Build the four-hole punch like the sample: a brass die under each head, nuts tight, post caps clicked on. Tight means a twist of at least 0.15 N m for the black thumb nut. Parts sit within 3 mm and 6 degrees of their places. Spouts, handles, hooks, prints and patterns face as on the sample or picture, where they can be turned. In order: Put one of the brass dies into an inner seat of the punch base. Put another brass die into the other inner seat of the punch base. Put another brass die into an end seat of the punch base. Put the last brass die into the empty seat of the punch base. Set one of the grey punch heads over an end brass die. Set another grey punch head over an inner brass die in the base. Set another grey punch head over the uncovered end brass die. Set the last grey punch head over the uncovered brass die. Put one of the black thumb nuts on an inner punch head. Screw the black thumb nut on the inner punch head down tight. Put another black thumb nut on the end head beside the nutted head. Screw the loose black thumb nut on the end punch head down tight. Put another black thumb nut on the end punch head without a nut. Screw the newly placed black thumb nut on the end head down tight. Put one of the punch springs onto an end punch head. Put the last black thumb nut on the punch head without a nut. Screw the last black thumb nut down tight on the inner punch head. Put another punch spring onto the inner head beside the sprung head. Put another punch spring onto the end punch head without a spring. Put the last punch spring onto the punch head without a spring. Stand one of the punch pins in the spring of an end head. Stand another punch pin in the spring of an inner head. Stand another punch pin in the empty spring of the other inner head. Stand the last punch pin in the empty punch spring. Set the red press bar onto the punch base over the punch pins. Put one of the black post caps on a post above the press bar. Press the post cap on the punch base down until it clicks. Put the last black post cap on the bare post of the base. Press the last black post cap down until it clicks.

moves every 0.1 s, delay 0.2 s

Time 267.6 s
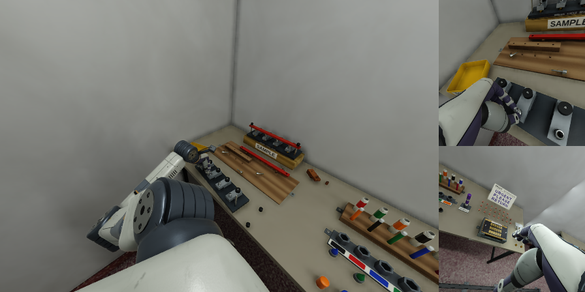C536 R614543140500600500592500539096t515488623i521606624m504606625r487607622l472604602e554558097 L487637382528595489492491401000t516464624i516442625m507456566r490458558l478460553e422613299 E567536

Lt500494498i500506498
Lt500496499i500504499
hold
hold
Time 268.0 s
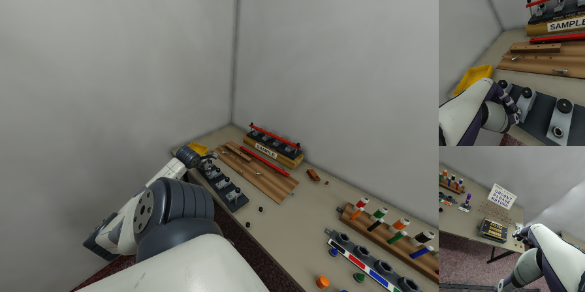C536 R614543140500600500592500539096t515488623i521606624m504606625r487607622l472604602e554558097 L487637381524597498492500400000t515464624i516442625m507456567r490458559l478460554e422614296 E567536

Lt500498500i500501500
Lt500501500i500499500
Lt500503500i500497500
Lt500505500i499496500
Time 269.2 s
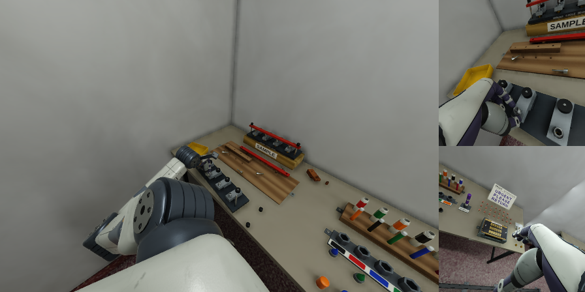C536 R614543140500600500592500539096t515488623i521606624m504606625r487607622l472604602e555558097 L487637381524597497492499400009t515470625i515436626m506456571r490460565l479461559e422614296 E567536

L501493500m500500502
L504486500t500504500i500497500
L519484503500499498500m500501501
L537487506500499497500m500501501
L550492507500498495500
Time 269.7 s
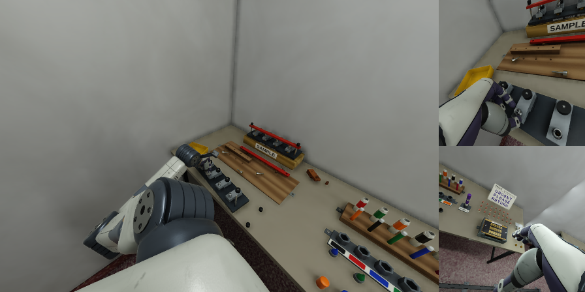C536 R614543140500600500592500539096t515488623i521606624m504606625r487607622l472604602e555558097 L489633381524597498492499400012t515472625i515435626m506456573r490460566l479461560e423614300 E567536

L554496507500498494500e526509532
L554499507500497493500e529509529
L554500508500497492500e532511526
L554501508500496491500e535512522
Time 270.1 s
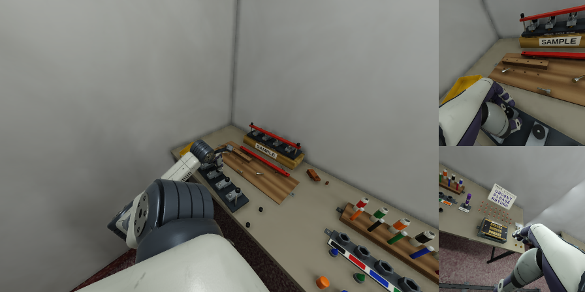C536 R614543140500600500592500539096t515488623i521606624m504606625r487607622l472604602e554558096 L509630383531595498495500400014t515474625i516433626m506456574r490460566l479461560e434618313 E567536

L554503507500497491500
L555505507500497492500
L553508507500497493500
L547512506501498494500
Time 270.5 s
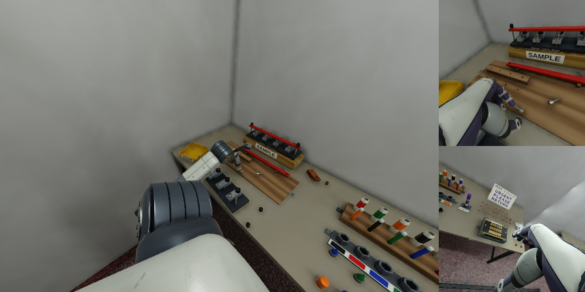C536 R614543140500600500592500539096t515488623i521606624m504606625r487607622l472604602e554558097 L532631387543590500500500400014t515474625i516433626m506456574r490460566l479461560e449623321 E567536

L538517504501498495500
L524517502
L511514501
L503508501
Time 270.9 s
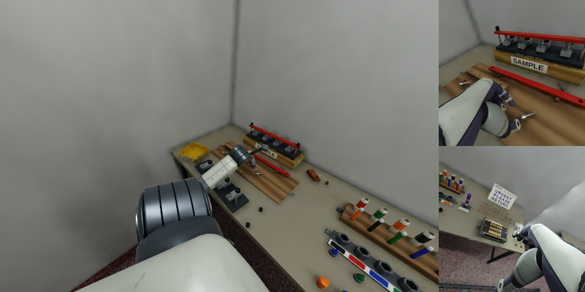C536 R614543140500600500592500539096t515488623i521606624m504606625r487607622l472604602e554558097 L551637389549587502503500400014t515474625i516433626m506456574r490460566l479461560e462627322 E567536

hold
L499500500
hold
hold
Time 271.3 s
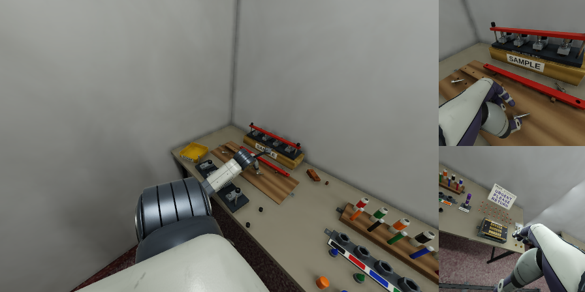C536 R614543140500600500592500539096t515488623i521606624m504606625r487607622l472604602e554558097 L552640389550587502503500400014t515474625i516433626m506456574r490460566l479461560e462628322 E567536

hold
hold
hold
L500499500
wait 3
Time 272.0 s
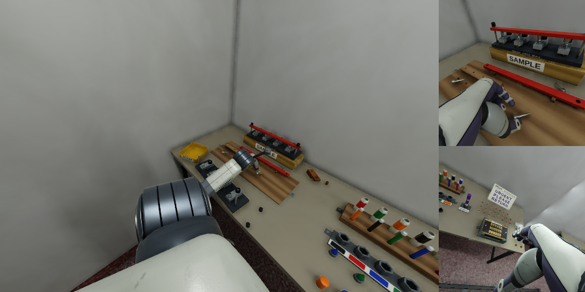C536 R614543140500600500592500539096t515488623i521606624m504606625r487607622l472604602e554558097 L552639389550587502503500400014t515474625i516433626m506456574r490460566l479461560e462628322 E567536

L499507500e495499500
L498514500500501499500e494500497
L498517500
L499515500499501500500t500494500i500506500
L500512500
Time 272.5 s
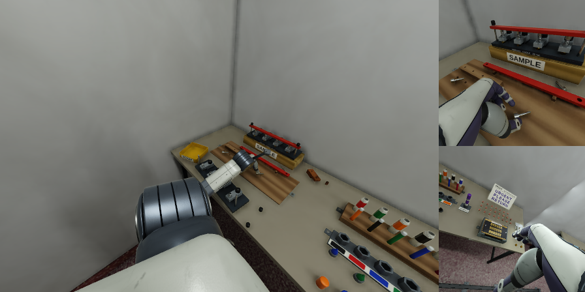C536 R614543140500600500592500539096t515488623i521606624m504606625r487607622l472604602e554558097 L552643389550586501502500400014t515474625i516433626m506456574r490460566l479461560e460628321 E567536

L501508499t500494500i500506500
L500505499t500495500i501506500
L500502500t500495500i501506500
Lt500498499i500504499
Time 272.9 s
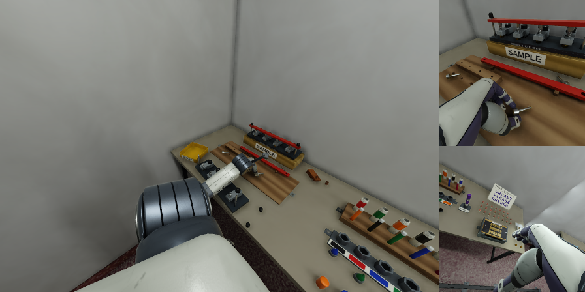C536 R614543140500600500592500539096t515488623i521606624m504606625r487607622l472604602e554558097 L552647389550587500502499400005t515468625i516439626m506457574r490460566l479461560e460628319 E567536

Lt500491497i501509496m500500498r500500498l500500499
Lt501485494i502515493m500500497r500500497l501500497
Lt501482493i503516493m500500497
Lt501484495i502513496m500500497r500500497l501499497
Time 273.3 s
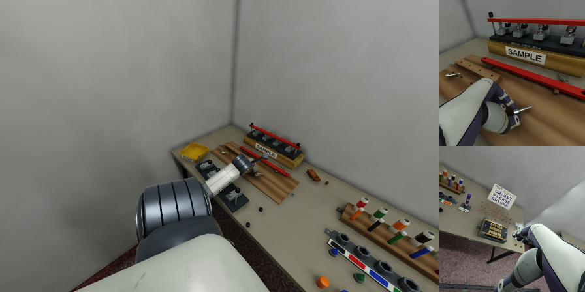C536 R614543140500600500592500539096t515488623i521606624m504606625r487607622l472604602e554558097 L552647389550587500502499400003t515467625i516442625m506456573r490460565l479461559e460628319 E567536

L500496500t500492498i501506499m500500497r500500497l501500497
L500488500m500500497
L498475501501501503500t501493498i501508497m500500497r500500497l500500498
L493462501500503509500m500500497l500500498
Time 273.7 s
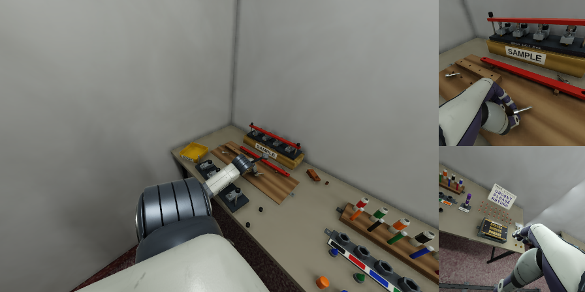C536 R614543140500600500592500539096t515488623i521606624m504606625r487607622l472604602e554558097 L552646389550587500502499400002t515466624i516442626m506456569r490460561l479461555e461628320 E567536

L485458502500505514500t502492498m500500497r500499497l500499498
L478464503500505516500t502489497i502510497m500500497
L473472504501506518500t502487496i502511496m500500497l500499499e488472530
L471480503501506519500t502486495i502513495m500499498r499499499l500499499e486472525
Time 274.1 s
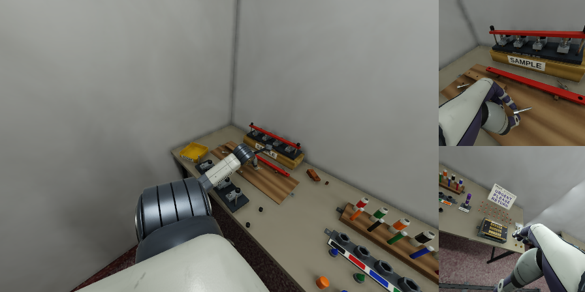C536 R614543140500600500592500539096t515488623i521606624m504606625r487607622l472604602e554558097 L547632390538593499497500400003t515467624i516442625m507456566r491459558l479460553e460620331 E567536

L471486503501506519500t501492497i501508497m500499498r499499499e486474520
L472490503501506519500t501493498i501507498m500499499l500499499
L473492503502506519500r500499499
L473494503503506519500
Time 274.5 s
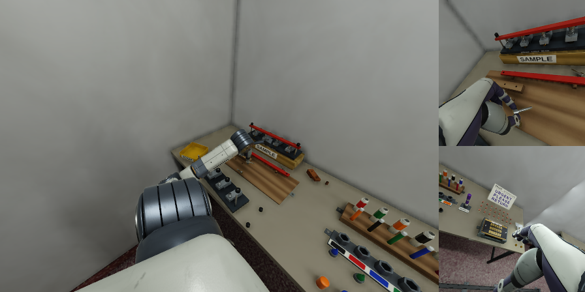C536 R614543140500600500592500539096t515488623i521606624m504606625r487607622l472604602e554558097 L534625391512599499489500401003t515466624i516442625m507455563r490458557l479459552e454610340 E567536

L473496503503506519500m500500501r500499500
L474497503503506519500
L474497502504505518500
L473498502504505518500
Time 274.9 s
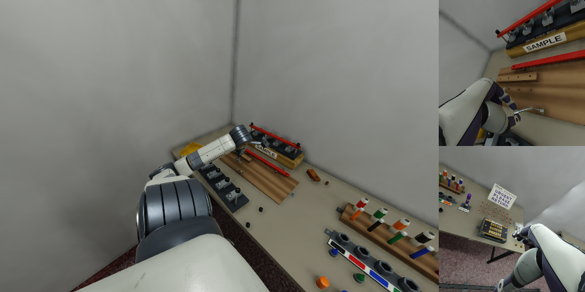C536 R614543140500600500592500539096t515488623i521606624m504606625r487607622l472604602e554558097 L522622392485599503480500402004t515467624i516442626m507455563r490457556l478458551e449602344 E567536

L473499502504506518500
L472500502505506519500
L471500502506506518500
L469501502506506518500
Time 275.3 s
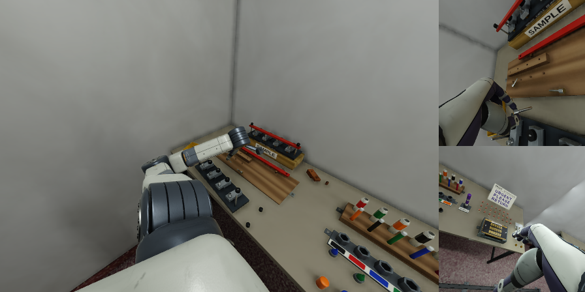C536 R614543140500600500592500539096t515488623i521606624m504606625r487607622l472604602e554558097 L509621394460591511472500404003t515467624i516442626m507455564r490457557l478458551e443595345 E567536

L466502502506506518500e479488492
L463503503506505518500e476489489
L461505503506505516500e475492484
L461507503506504513500
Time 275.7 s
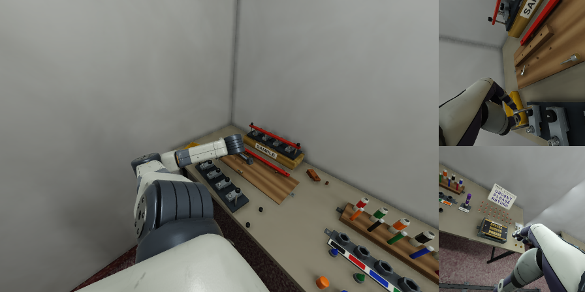C536 R614543140500600500592500539096t515488623i521606624m504606625r487607622l472604602e554558097 L495621395440576523464500407003t515467624i516442626m507455564r490457557l478458551e434591341 E567536

L468508503504503510500
L480508502503502506500
L490507501501501503500
hold
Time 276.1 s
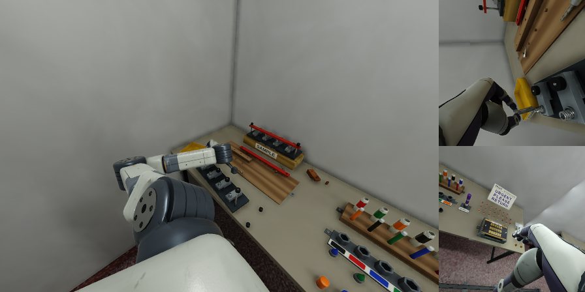C536 R614543140500600500592500539096t515488623i521606624m504606625r487607622l472604602e555558097 L481623397429563531459500409003t515467624i516442626m507455564r490457557l478458551e426590334 E567536

hold
hold
L501500500501500501500
L501502500504500504500
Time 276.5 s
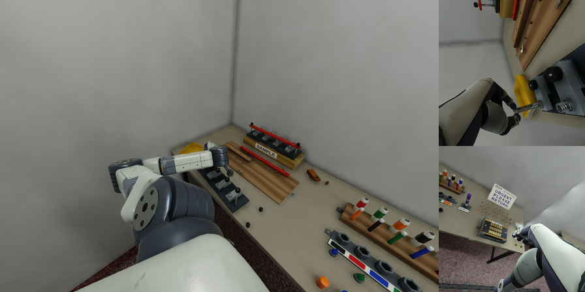C536 R614543140500600500592500539096t515488623i521606624m504606625r487607622l472604602e554558097 L479625397428562532459500409003t515467624i516442626m507455564r490457557l478458551e425590333 E567536

L502504499507500506500
L502505499506500505500
L501506500
L500506500
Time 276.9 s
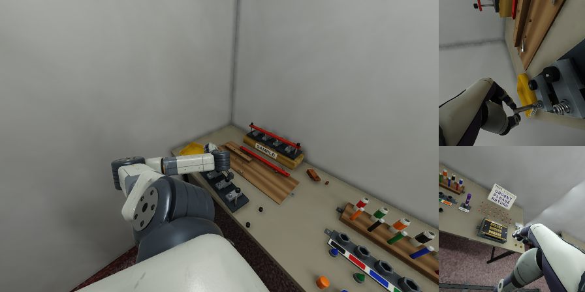C536 R614543140500600500592500539096t515488623i521606624m504606625r487607622l472604602e554558097 L479626397425555537458504409003t515467624i516442626m507455564r490457557l478458551e426589335 E567536

L500506500
L500506500t502492498
L500506500
L500506500e500498501
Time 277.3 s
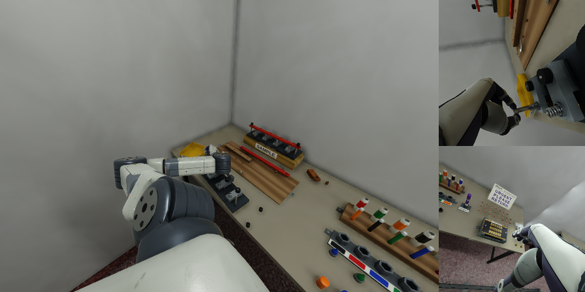C536 R614543140500600500592500539096t515488623i521606624m504606625r487607622l472604602e555558097 L479628397424554537459504409003t515466624i516442626m507455564r490457557l478458551e427589336 E567536

L500506500
L500504500
L500503500
L500503500
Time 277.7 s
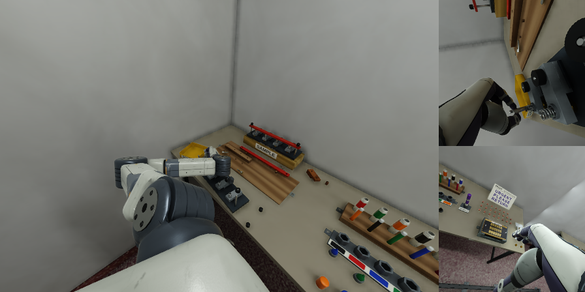C536 R614543140500600500592500539096t515488623i521606624m504606625r487607622l472604602e554558097 L479631397425554537459504409003t516466624i516442626m507455564r490457557l478458551e427589336 E567536

L500503500
L500502500
L500503500
L500504500
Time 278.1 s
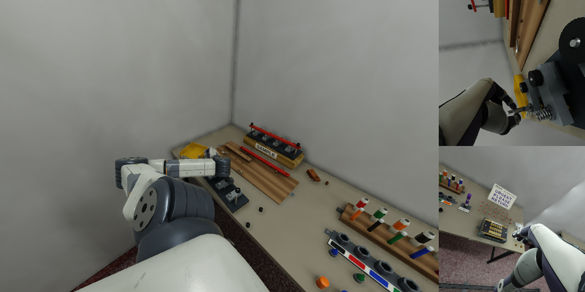C536 R614543140500600500592500539096t515488623i521606624m504606625r487607622l472604602e554558097 L479632397425554537459504409003t516466624i516442626m507455564r490457557l478458551e427589336 E567536

L500505500
L500506500
L500506500
L500504500
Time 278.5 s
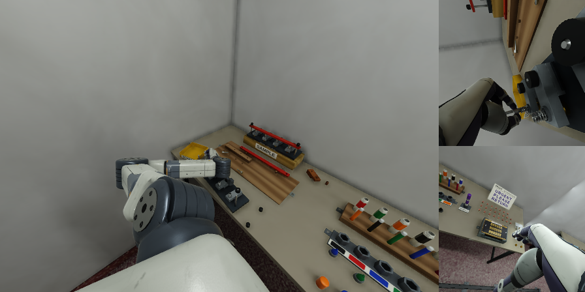C536 R614543140500600500592500539096t515488623i521606624m504606625r487607622l472604602e554558097 L479634397425554537459504409003t516466624i516442626m507455564r490457557l478458551e427590336 E567536

hold
hold
Lt501494498i501506498
Lt500498499i500502499
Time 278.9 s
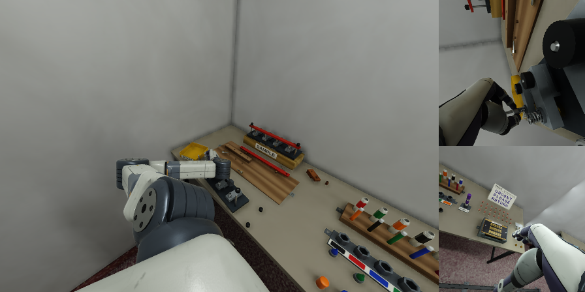C536 R614543140500600500592500539096t515488623i521606624m504606625r487607622l472604602e554559097 L479635397425554537459504409003t515466624i516442626m507455564r490457557l478458551e428590336 E567536

Lt500501500i500499500
Lt500503500i499497500
Lt500505500i499495500
Lt500505500i499494500m500500502r500501504l500500502
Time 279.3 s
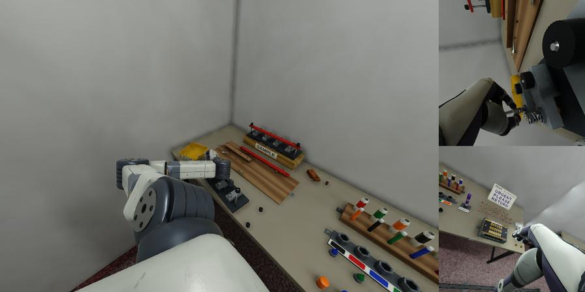C536 R614543140500600500592500539096t515488623i521606624m504606625r487607622l472604602e554558097 L479635397425554537459504409006t515468624i516440626m507455564r490457557l478458551e427590336 E567536

Lt500502500i500496500m500501507l500501503
Lm500501504r500501503l501502506
Lm500503505r500502504l500501504
Lm500501504r500502504l500500503
